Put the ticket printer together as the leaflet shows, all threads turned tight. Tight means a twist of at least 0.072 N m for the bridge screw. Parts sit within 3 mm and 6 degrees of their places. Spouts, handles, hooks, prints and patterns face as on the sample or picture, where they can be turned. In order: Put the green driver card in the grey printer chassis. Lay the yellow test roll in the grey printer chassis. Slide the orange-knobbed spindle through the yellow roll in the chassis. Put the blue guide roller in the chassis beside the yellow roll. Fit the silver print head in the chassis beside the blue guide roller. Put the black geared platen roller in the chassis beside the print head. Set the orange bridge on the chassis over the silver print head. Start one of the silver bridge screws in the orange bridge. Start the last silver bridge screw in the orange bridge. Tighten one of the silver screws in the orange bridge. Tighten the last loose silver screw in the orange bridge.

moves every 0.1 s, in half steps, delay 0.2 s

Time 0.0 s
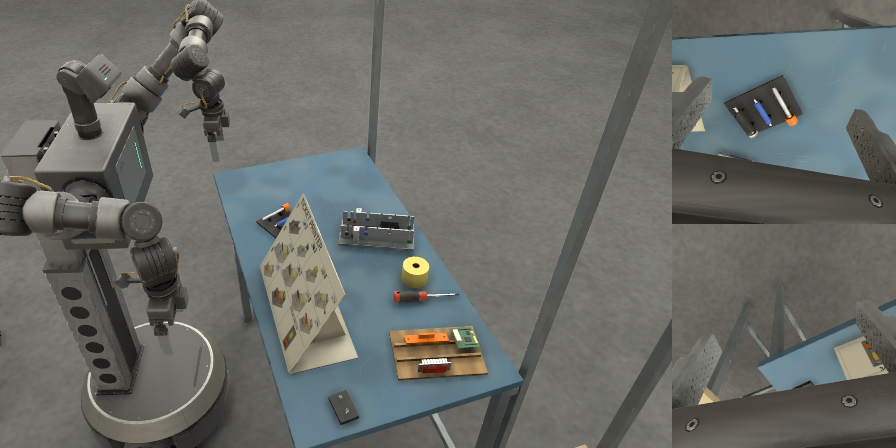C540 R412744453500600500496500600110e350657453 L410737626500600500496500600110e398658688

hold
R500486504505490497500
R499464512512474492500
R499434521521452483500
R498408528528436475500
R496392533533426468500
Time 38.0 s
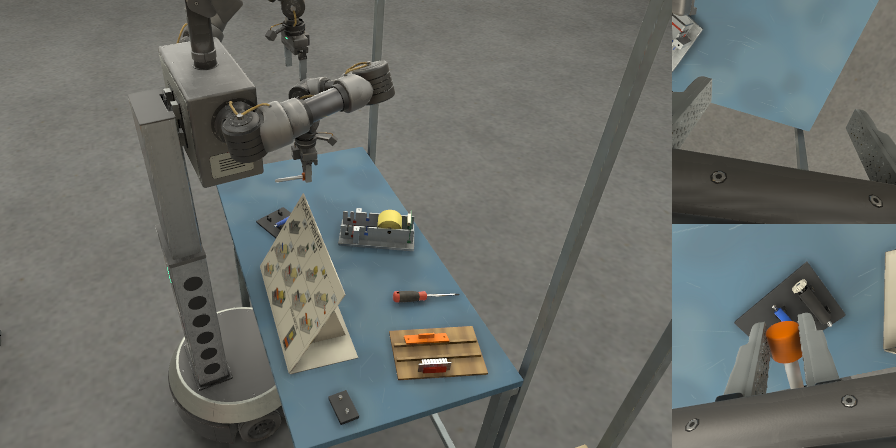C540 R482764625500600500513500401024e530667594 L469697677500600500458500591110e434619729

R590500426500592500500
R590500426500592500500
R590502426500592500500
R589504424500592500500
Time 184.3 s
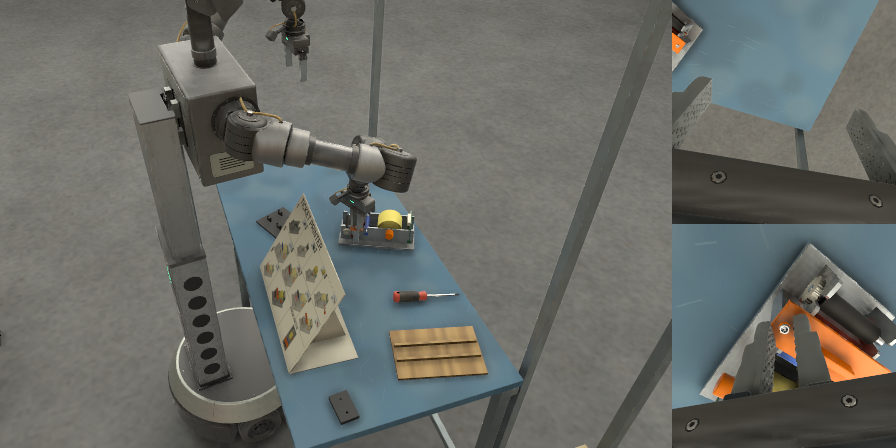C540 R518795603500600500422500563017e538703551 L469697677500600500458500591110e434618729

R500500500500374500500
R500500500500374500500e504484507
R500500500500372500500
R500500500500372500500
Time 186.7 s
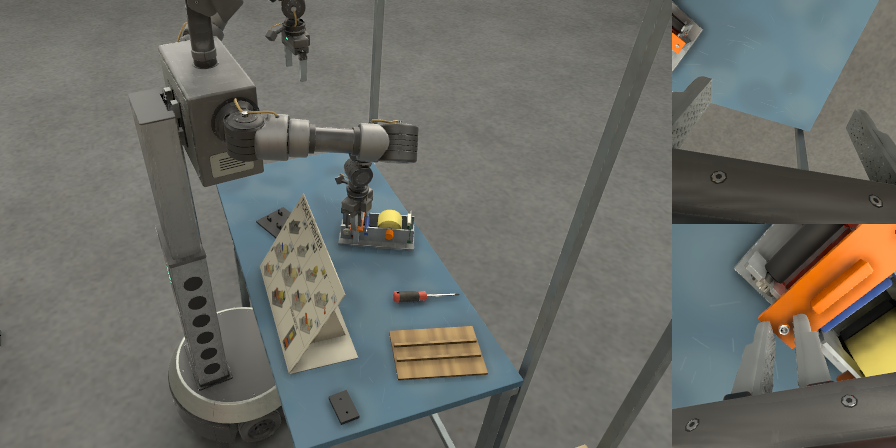C540 R518796603500600500547500589009e540689560 L469697676500600500458500591110e434618729

hold
R500500500500522500500
R500500500500556500500
R500500500500592500500
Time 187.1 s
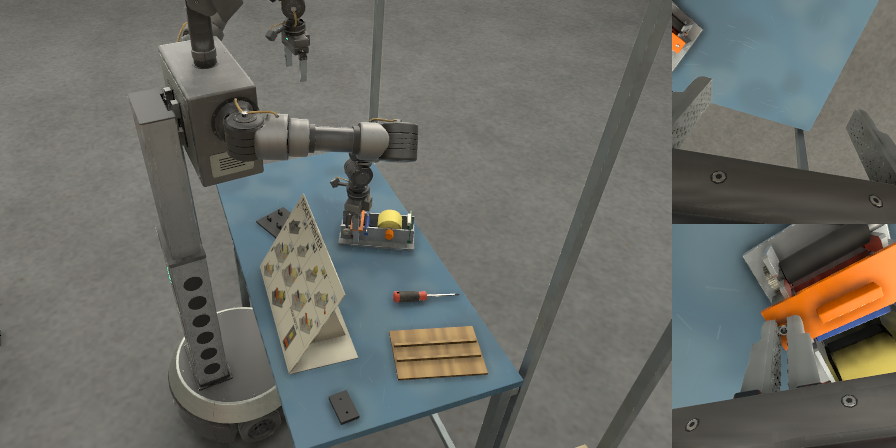C540 R518796603500600500538500593008e540689560 L469697677500600500458500591110e434618729

R500500500500612500500e500510491
R500500500500624500500
R500500500500626500500
R500500500500628500500
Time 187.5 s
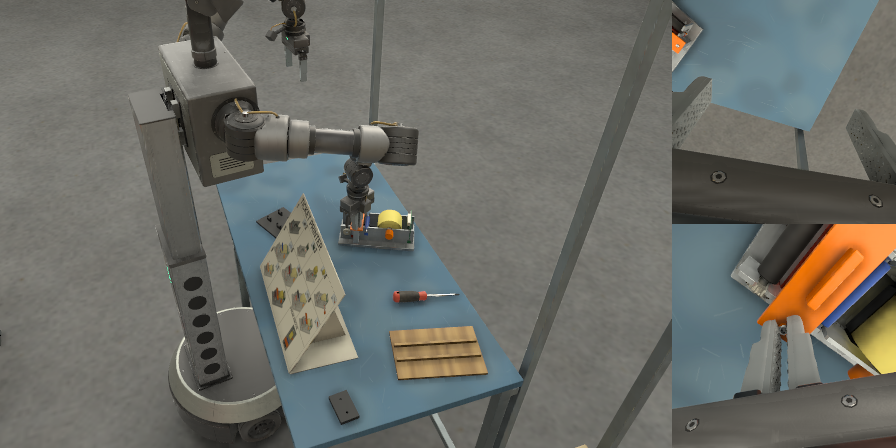C540 R518796603500600500584500555008e540691558 L469697677500600500458500591110e434618729

R500500500500628500500
R500500500500628500500e498514492
R500500500502628499500
R500500500502628499500
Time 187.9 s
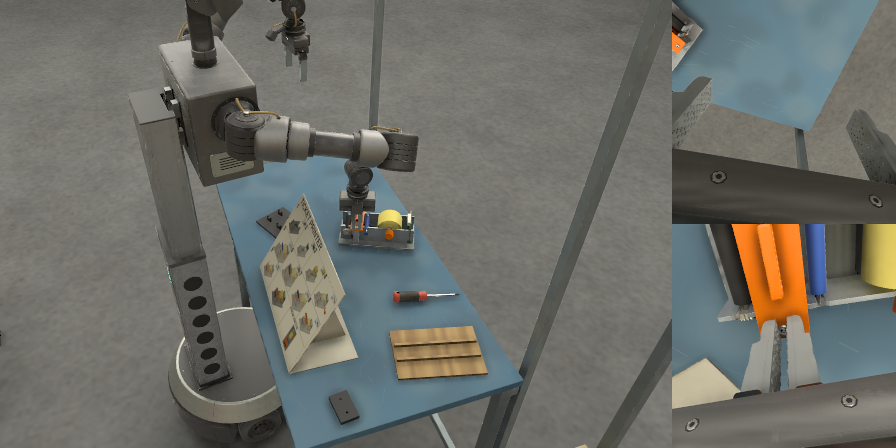C540 R518796603500600500597500475008e539695556 L469697677500600500458500591110e434618729

R500500500502628499500e497514490
R500500500500628500500
R500500500500628500500
R500500500500628500500
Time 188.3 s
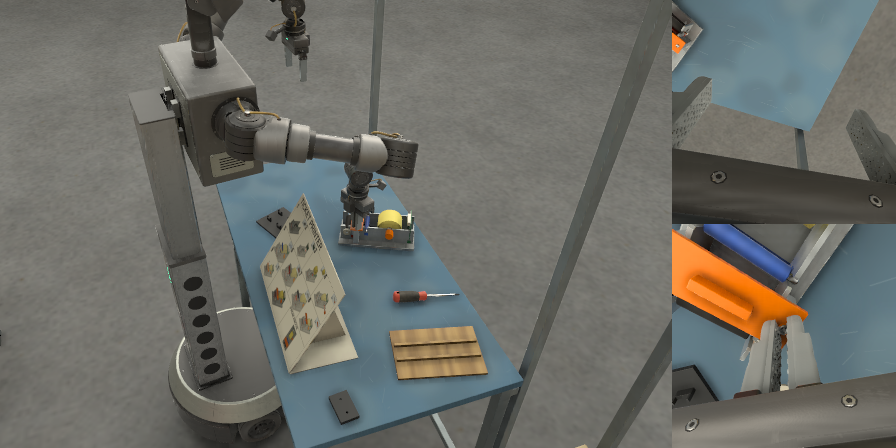C540 R518796603500600500546500411008e539697554 L469697677500600500458500591110e434618729

R500500500500628500500e498512492
R500500500502628499500
R500500500502628499500
R500500500502628499500
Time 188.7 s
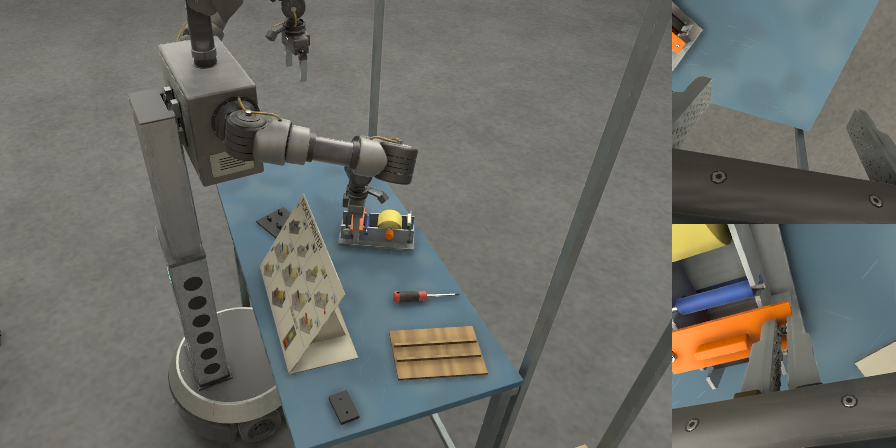C540 R518796603500600500464500407008e538700553 L469697677500600500458500591110e434618729

R500500500500628500500e499508494
R500500500500480500500
hold
hold
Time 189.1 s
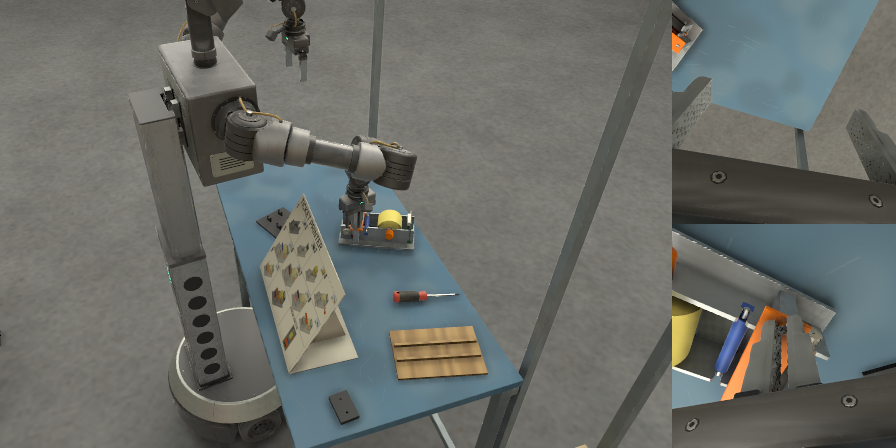C540 R518796603500600500408500460008e538702552 L469697676500600500458500591110e434618729

hold
hold
R500500500500516500500
R500500500500532500500
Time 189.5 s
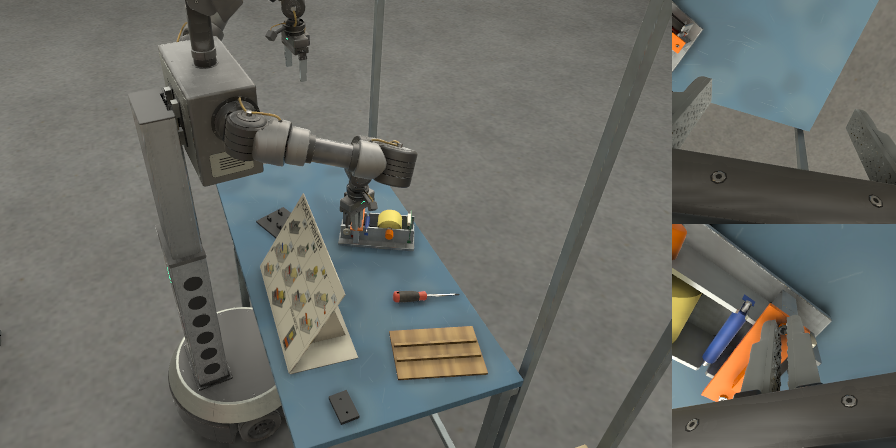C540 R518796603500600500428500431008e538701552 L469697677500600500458500591110e434618729

R500500500500544500500
R500500500500544500500
R500500500500486500500
hold
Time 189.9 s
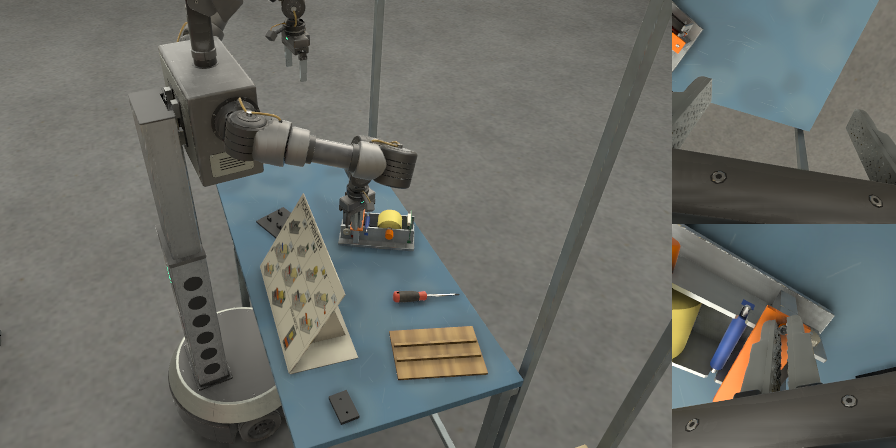C540 R518796603500600500416500446008e538702552 L469697677500600500458500591110e434618729

R500500500500474500500
hold
hold
R500500500500498500511
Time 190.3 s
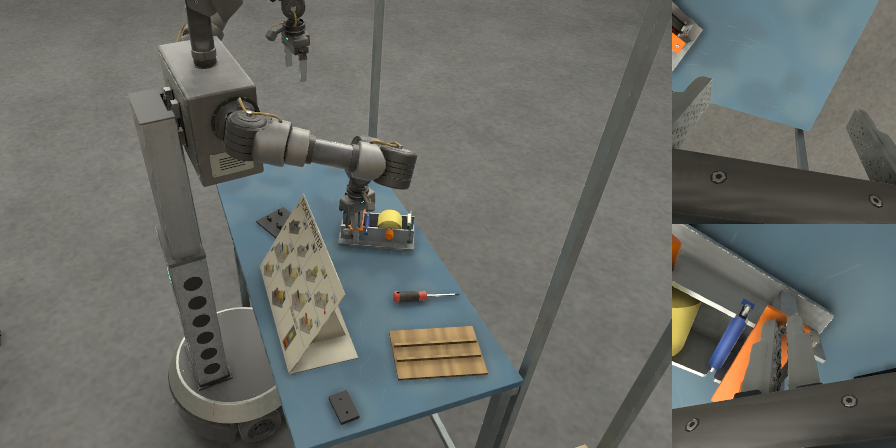C540 R518796603500600500421500438008e538702552 L469697677500600500458500591110e434618729

hold
R500500500500500500500
hold
R500488500
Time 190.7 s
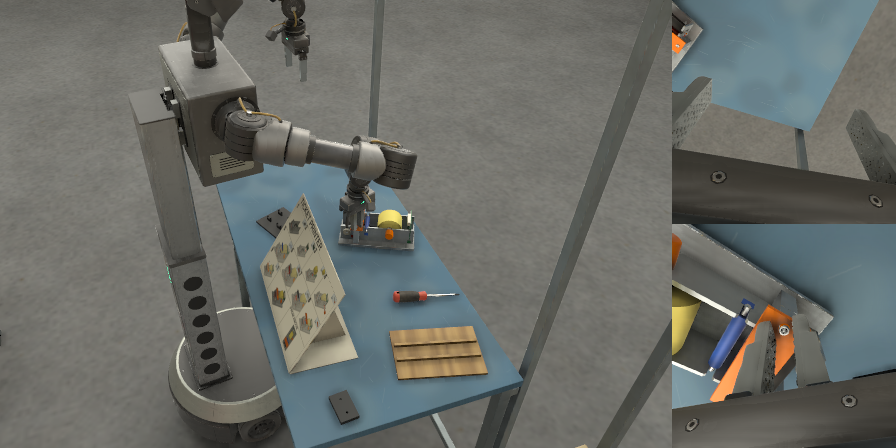C540 R518796603500600500422500438019e538702552 L469697677500600500458500591110e434618729

R500466500e506468504
R496444500e511442508
R488432499e512424514
R474422502e510410524
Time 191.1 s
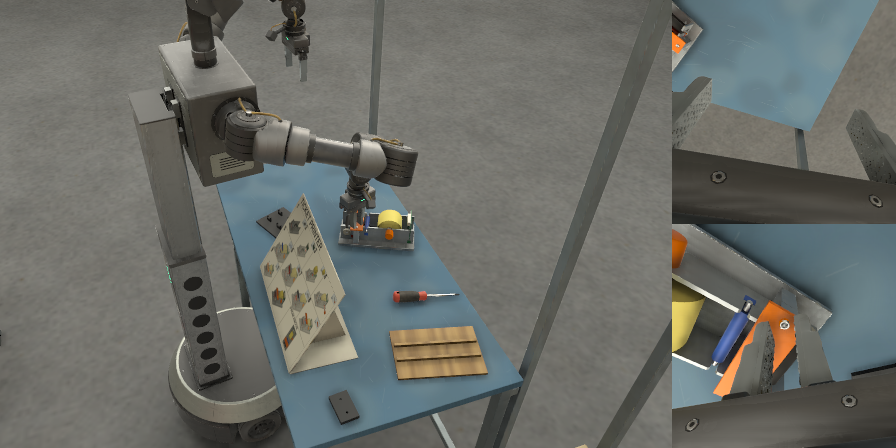C540 R518791603500600500422500438019e539696552 L469697676500600500458500591110e434618729

R459410503e507408528
R453410501500500500540e501410529
R459426498500500500540e497420526
R472454498498500501540e497438521
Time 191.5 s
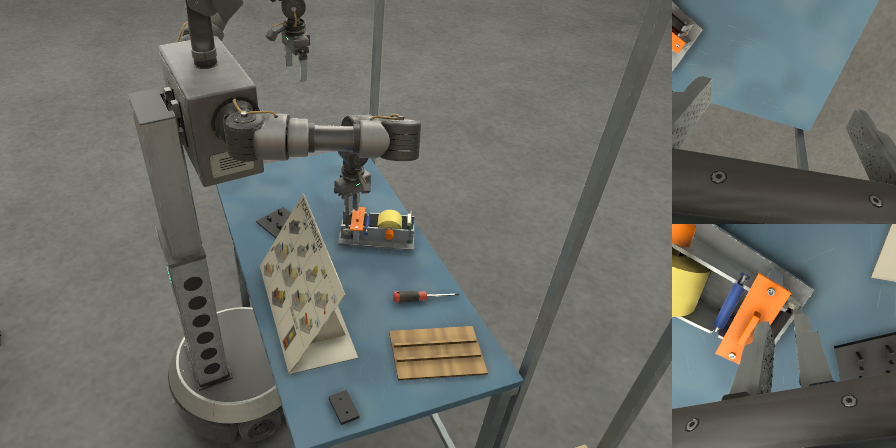C540 R511774603501600500422501438019e540680557 L469697677500600500458500591110e434618729

R487478500498500501532
hold
hold
hold
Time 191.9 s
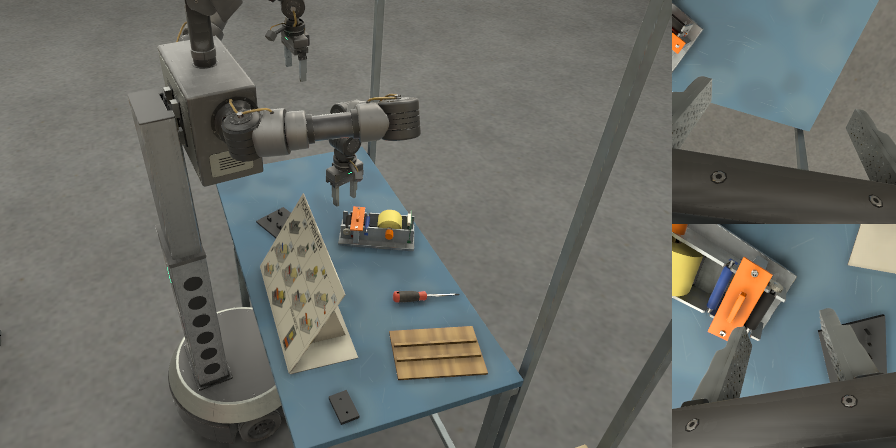C540 R508768603501600499422500438060e540672560 L469697677500600500458500591110e434618729

hold
hold
hold
R500498500
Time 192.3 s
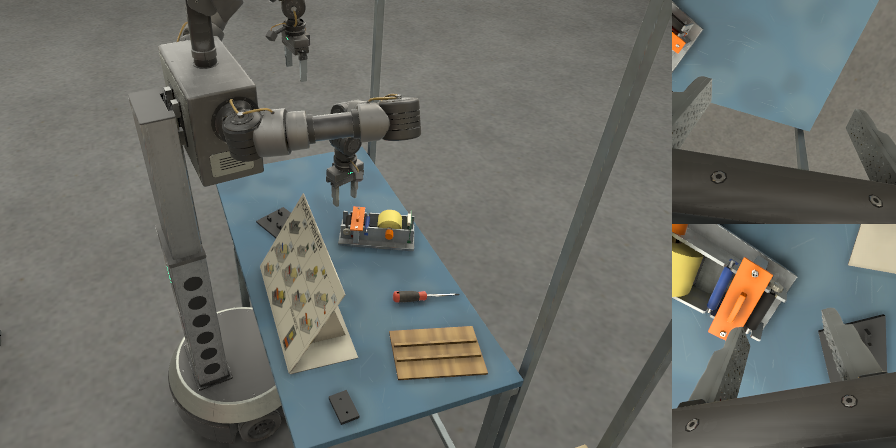C540 R508769603501600499422500438060e540672560 L469697676500600500458500591110e434618729

hold
hold
hold
hold
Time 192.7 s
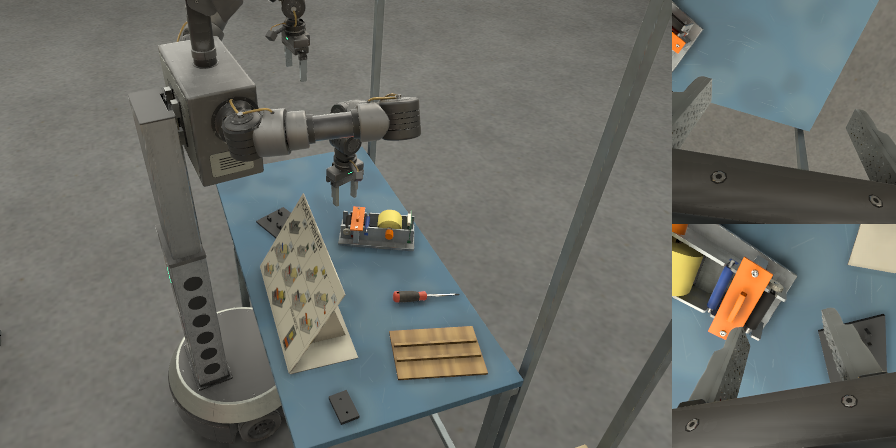C540 R508768603501600499422500438060e540672560 L469697677500600500458500591110e434618729

hold
hold
hold
hold
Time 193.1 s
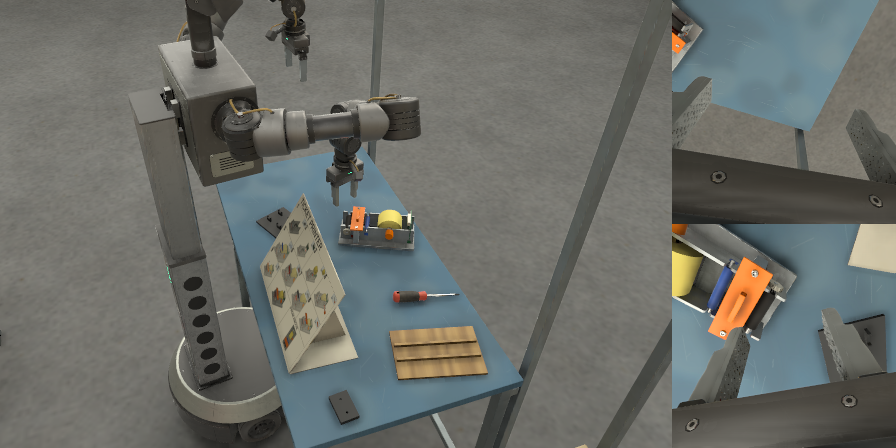C540 R508768603501600499422500438060e540672560 L469697677500600500458500591110e434618729

done
